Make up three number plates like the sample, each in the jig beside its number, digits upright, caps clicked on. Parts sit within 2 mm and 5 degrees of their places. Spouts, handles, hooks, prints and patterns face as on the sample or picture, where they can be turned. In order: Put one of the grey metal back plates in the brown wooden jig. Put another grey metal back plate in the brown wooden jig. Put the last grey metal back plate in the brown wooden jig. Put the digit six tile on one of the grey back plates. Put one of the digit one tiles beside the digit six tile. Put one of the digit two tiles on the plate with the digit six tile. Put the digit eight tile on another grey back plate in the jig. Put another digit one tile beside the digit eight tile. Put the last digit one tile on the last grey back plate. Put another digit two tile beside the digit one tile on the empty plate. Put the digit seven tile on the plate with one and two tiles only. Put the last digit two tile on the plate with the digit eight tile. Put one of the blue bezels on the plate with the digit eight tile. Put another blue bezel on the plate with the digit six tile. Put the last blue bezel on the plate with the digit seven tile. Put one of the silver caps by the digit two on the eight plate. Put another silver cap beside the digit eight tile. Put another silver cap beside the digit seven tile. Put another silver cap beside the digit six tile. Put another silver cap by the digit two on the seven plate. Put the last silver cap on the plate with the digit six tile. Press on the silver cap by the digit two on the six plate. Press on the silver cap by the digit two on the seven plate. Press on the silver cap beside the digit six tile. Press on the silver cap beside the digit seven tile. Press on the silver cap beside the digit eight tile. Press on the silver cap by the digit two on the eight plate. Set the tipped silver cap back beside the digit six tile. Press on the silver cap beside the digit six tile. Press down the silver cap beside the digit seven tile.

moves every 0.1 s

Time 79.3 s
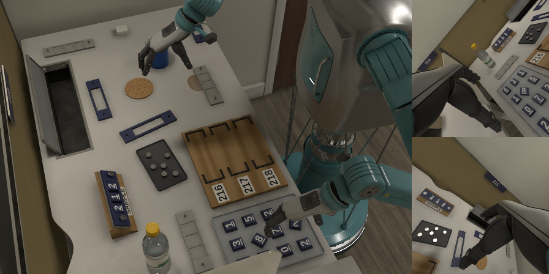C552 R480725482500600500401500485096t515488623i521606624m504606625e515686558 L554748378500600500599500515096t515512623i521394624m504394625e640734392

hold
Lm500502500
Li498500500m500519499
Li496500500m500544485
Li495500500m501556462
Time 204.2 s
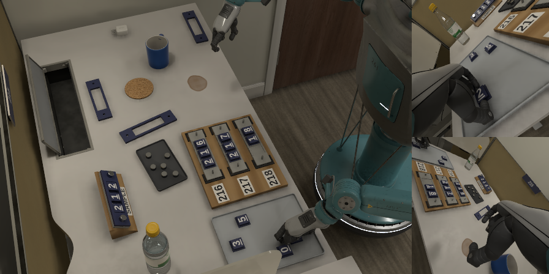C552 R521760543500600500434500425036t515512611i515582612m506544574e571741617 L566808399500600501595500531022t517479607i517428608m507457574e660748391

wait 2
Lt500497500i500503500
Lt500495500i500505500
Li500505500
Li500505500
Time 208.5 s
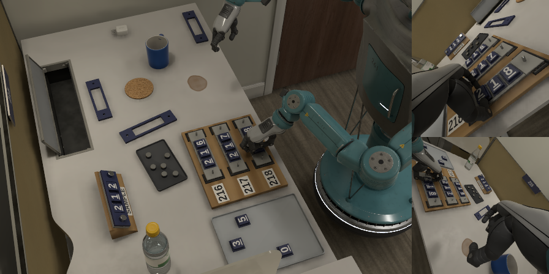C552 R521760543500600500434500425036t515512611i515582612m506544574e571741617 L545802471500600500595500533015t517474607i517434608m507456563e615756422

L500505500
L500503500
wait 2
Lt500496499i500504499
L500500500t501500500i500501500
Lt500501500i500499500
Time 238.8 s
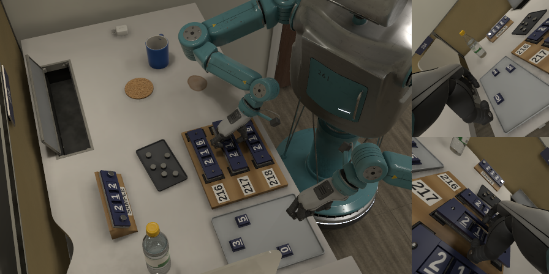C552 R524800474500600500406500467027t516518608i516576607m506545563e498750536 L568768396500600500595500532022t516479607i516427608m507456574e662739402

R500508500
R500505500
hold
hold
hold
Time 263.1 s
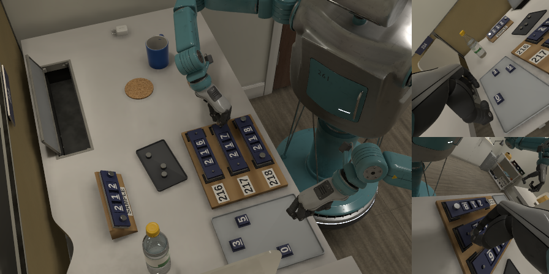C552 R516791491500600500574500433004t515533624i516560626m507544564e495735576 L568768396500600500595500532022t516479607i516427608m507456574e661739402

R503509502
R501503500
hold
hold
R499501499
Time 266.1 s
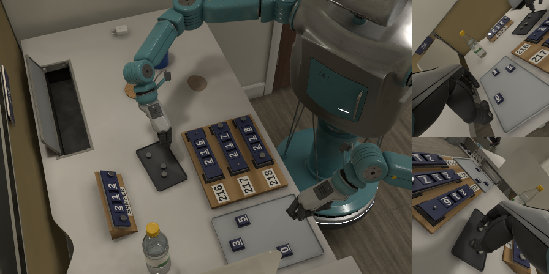C552 R471792473501600500540500408018t515524624i515570626m506543574e493736556 L568769396500600500595500532022t516479607i516427608m507456574e661739402

R458512483500512501500e503506467
R474516489500508501500e503508477
R489516495
R497511499
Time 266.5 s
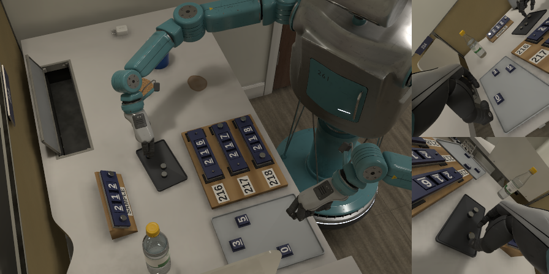C552 R461798469501600500531500405018t515524624i515570626m506543574e493739546 L568769396500600500595500532022t516479607i516427608m507456574e661739402

hold
hold
hold
R499504500500500501500
R499508500
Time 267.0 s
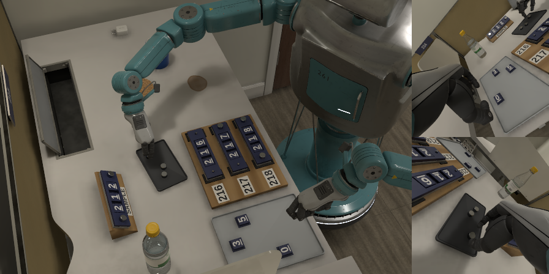C552 R461799469500600500531500405018t515524624i515570626m506543574e494740546 L568768396500600500595500532022t516479607i516427608m507456574e661739402

R499511500
R500512500
R500509500
R500506500
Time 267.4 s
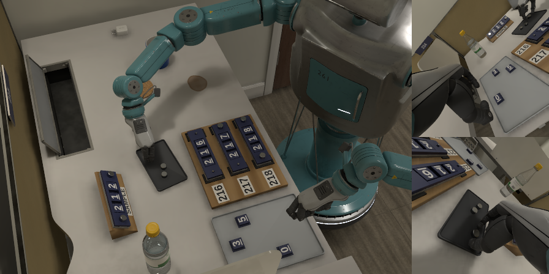C552 R461803469500600500531500405018t515524624i515570626m506543574e494742545 L568769396500600500595500532022t516479607i516427608m507456574e661739402

R500503500
hold
R500502500500500500500
Ri499500499
Rt500503500i499496500
R500501501t500505500i500495500
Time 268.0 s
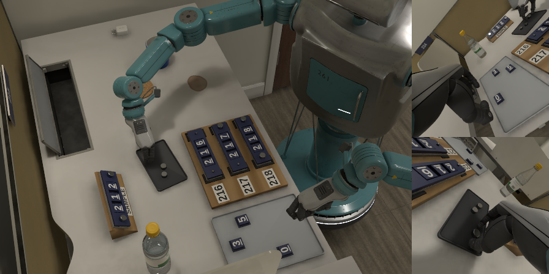C552 R461804469500600500531500405017t515524624i515569625m506543574e494743545 L568769396500600500595500532022t516479607i516427608m507456574e661739402

hold
R499500501t500505500i501494500
Rt500504500i500494500
Rt500504500i500494500
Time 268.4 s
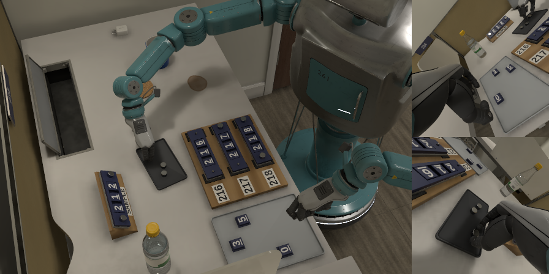C552 R461803469500600500531500405009t515530624i516563626m506543574e494742545 L568769396500600500595500532022t516479607i516427608m507456574e661739402

R500499500t500504500i501494500
R500494500t500501500i500497500
R501485500t500505499i501493498
R508472503500497500500t501510497i502489496m500500497
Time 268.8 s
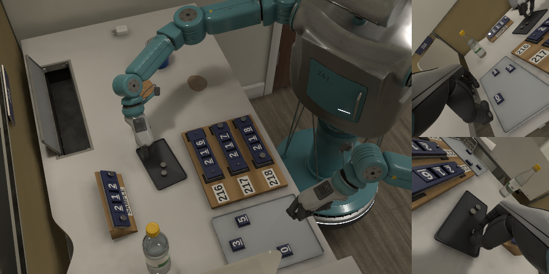C552 R461801469500600500531500405006t515531625i516560626m506543574e494741546 L568769396500600500595500532022t516479607i516427608m507456574e661739402

R518465508500493500500t501514496i502487495
R532471515500487500500t501512496i502490496m500500497e496483526
R545482521500481499500t501512496i502489496m500500497
R553492524500478499500t501512496m500500497
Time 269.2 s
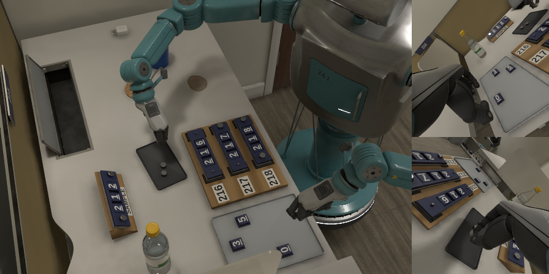C552 R474789475499600500548500412004t516532624i516559625m506543570e492735557 L568768396500600500595500532022t516479607i516427608m507456574e662739402

R554499524500478499500m500500497
R550505522501480499500i501488496m500500497
R543509520501482499500e502501516
R528513513500488499500m500500497e501501509
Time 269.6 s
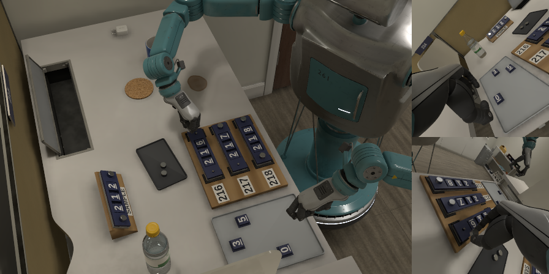C552 R495790484499600500571501430004t516533624i516559625m506544567e493735567 L568768396500600500595500532022t516479607i516427608m507456574e662739402

R514514506500494499500
R505510502t501509497i502490496m500500497
Rt500505499i501494498m500501498
Rt500504499i501495498
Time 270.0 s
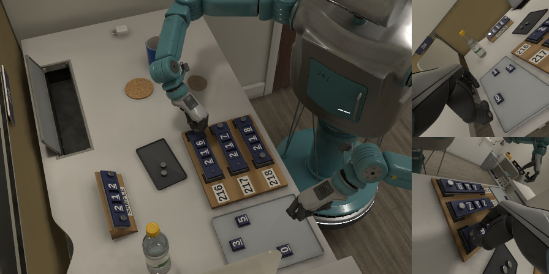C552 R498794486500600500575500434005t516532624i516559625m506544564e493736568 L568768396500600500595500532022t516479607i516427608m507456574e661739402

Rm500501500
Rm500500501
R499501498
R499502497
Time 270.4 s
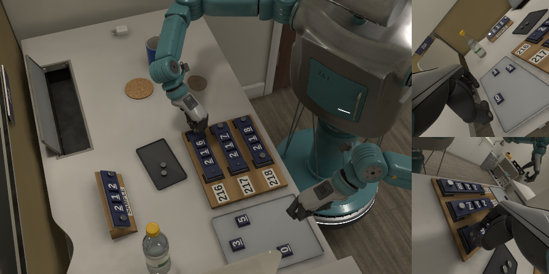C552 R498794486500600500575500434006t516531624i516560625m506545564e493736567 L568768396500600500595500532022t516479607i516427608m507456574e661739402

R499503497
R499504497
R499505498
R500505500
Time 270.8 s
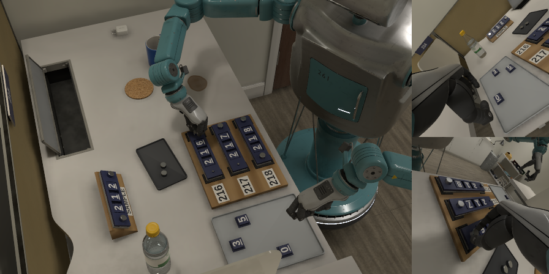C552 R498796484500600500575500434006t516531624i516559625m506544564e493737566 L568769396500600500595500532022t516479607i516427608m507456574e661739402

R500503500
R500502501
Rt501506498m500500501
Rt501508498i501494499m500501500
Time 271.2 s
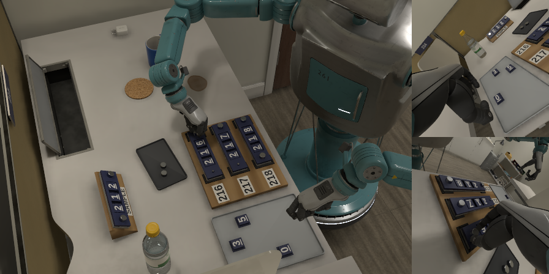C552 R498796485500600500575500434005t515532624i516559625m506544564e493737566 L568769396500600500595500532022t516479607i516427608m507456574e662739402

R500501500t501509498i501492498m500500499
Rt501510497i501491497
Rt501508498i501492498m500500499
Rt500502499i500498499m500500501
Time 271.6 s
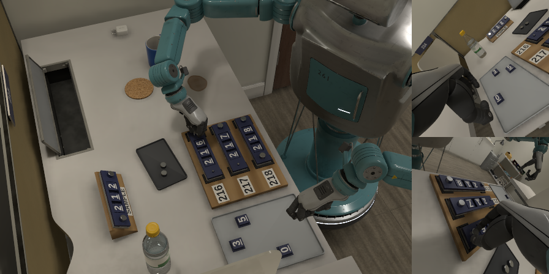C552 R498796484500600500575500434005t515532624i516559625m507545564e493737566 L568769396500600500595500532022t516479607i516427608m507456574e661739402

R500500500t500499500i500501500
Rt500498500i500502500
Rt500498500i500502500
R500499500t500498500i500503500
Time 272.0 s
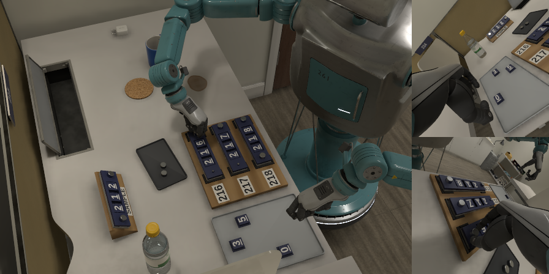C552 R498796485500600500575500434008t515530624i516561625m507545565e493737566 L568769396500600500595500532022t516479607i516427608m507456574e661739402

R500497500t500495500i500507500m500500501
R500491500t500495500i499508500m500501503
R499487499500502500500m500501504
R495488495500509500500m500499506
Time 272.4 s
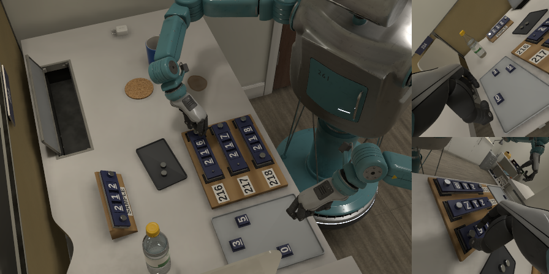C552 R497793484500600500573500432017t515525624i515569625m507545568e493736566 L568768396500600500595500532022t516479607i516427608m507456574e661739402

R490493490500518500500t500499500i500501500m500499504
R487497486500524500500
R486499484500526500500m500500502
R485499484500527500500e500494500
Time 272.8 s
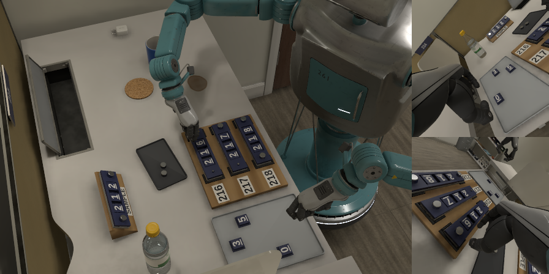C552 R492791478500600501545500411018t515525624i515570625m507544572e493735567 L568768396500600500595500532022t516479607i516427608m507456574e661739402

R485499484499528500500m500500502e500493500
R485500484499528500500m500500502e499494497
R485501484500528500500
R485500484500528500500
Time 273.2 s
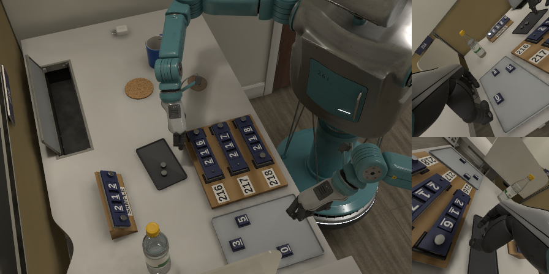C552 R485791471500600500505500400018t515524624i515570625m507544574e493733566 L568769396500600500595500532022t516479607i516427608m507456574e661739402

R485499485500528500500
R485499485500528500500
R485500484500528500500
R485501484499528501500
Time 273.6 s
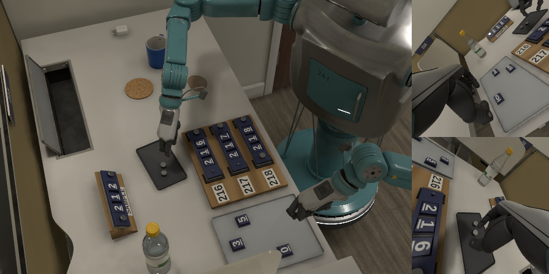C552 R479791465500600500465501406018t515524624i515570625m507544574e492731560 L568768396500600500595500532022t516479607i516427608m507456574e661739402

R485502484499528501500
R487507486500526500500e501500477
R488512488500522500500e502502477
R492515492500514500500e502505485
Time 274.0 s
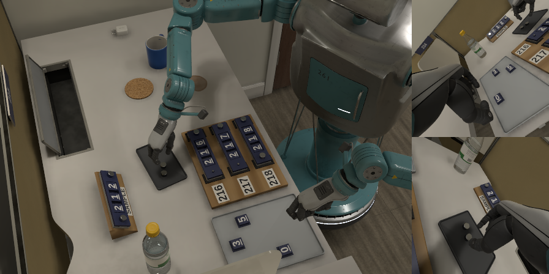C552 R473795459500600500435500424018t515524624i515570625m507544574e493732551 L568768396500600500595500532022t516479607i516427608m507456574e662738402

R497516497500506500500
R500511500
hold
hold
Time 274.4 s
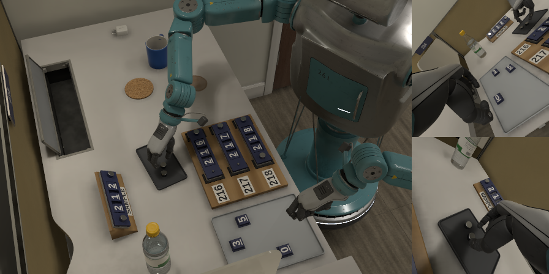C552 R473798459500600500433500426018t515524624i515570625m507544574e493734549 L568769396500600500595500532022t516479607i516427608m507456574e662739402

hold
R500503501t500501500i500498500
R500507502t500503500i500497500
R500511502t500501500i500499500
R499511501t500503500i500497500
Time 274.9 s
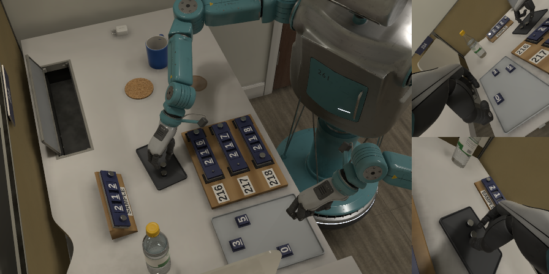C552 R473801459500600500433500426015t515526624i515568625m507544574e493735549 L568768396500600500595500532022t516479607i516427608m507456574e662738402

R500509500t501507499i501493499m500500498
R500506500t500501500i500498500m499500500
Rt500498500i500502500
Rm500500502
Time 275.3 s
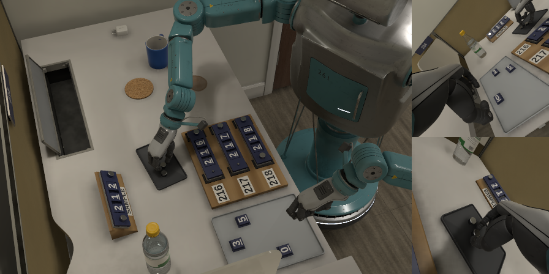C552 R473804459500600500433500426011t515529624i516565625m506544573e493736549 L568768396500600500595500532022t516479607i516427608m507456574e662738402

Rt500497501i499504501
Ri499503501
Rt500502500i499500500
Rt500506500i500495500
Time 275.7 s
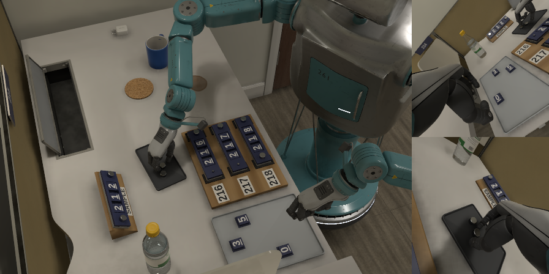C552 R473804459500600500433500425015t515526624i515567626m507544575e493736549 L568768396500600500595500532022t516479607i516427608m507456574e662738402

R500500500
Rt500505500i500495500
Rt500504500i501494500
Rt500504500i501494500
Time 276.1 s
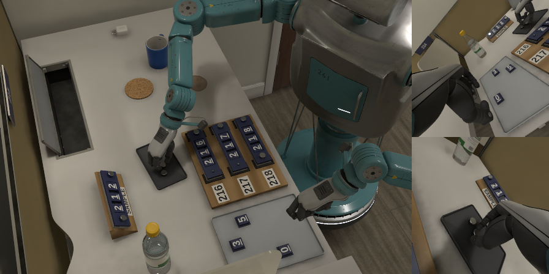C552 R473803459500600500433500426007t515532625i515563626m507544575e493736549 L568769396500600500595500532022t516479607i516427608m507456574e662738402

R500499500t500502499i500497499
R500493500t501507497i501493497m500500498
R501484500t501512496i502489496m500500497
R510472500t501513496i502488496
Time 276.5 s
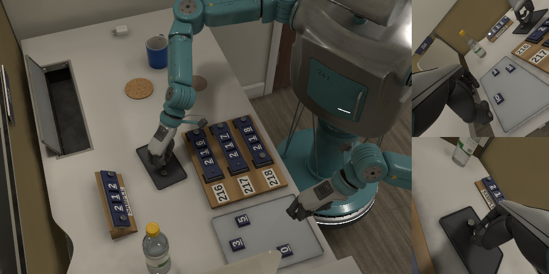C552 R473800459500600500433500426005t515533624i516561625m507544573e493735549 L568769396500600500595500532022t516479607i516427608m507456574e662739402

R522465499m500500497e499482504
R538470497m500500497e500484498
R553483496m500500497e501490492
R560493496m500500497e501496487
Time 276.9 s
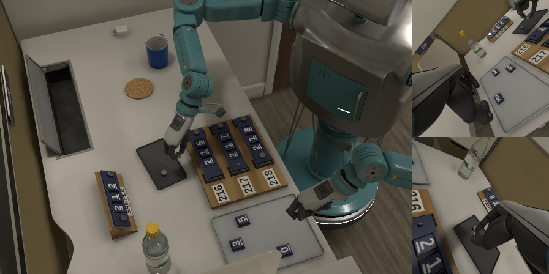C552 R488789458500600500433500425005t515533624i516560625m507544570e493729549 L568768396500600500595500532022t516479607i516427608m507456574e662738402

R561498497e502499482
R561501496m500500497e504500476
R561501496500499500500e507500470
R556505496m500500497e508503468
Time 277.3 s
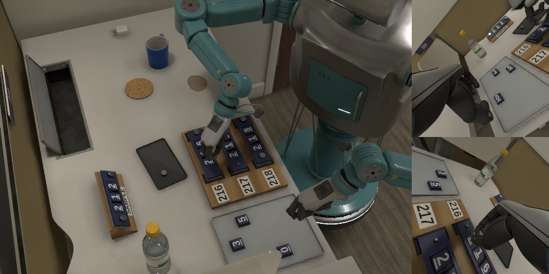C552 R511788457500600500433500425005t515533624i516560625m507544567e495729539 L568768396500600500595500532022t516479607i516427608m507456574e661739402

R548509497e509506470
R531513498m500500497e507508479
R515513499
R504510500
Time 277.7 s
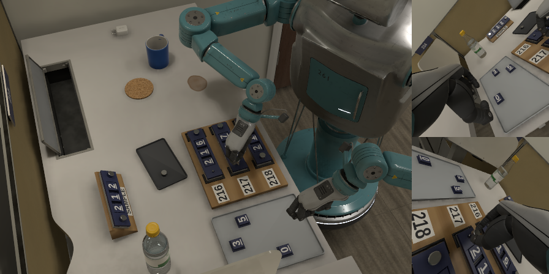C552 R529793456499600500434499425005t515533624i516560625m507544563e497732530 L568768396500600500595500532022t516479607i516427608m507456574e661739402

R501504500
hold
hold
R500502500
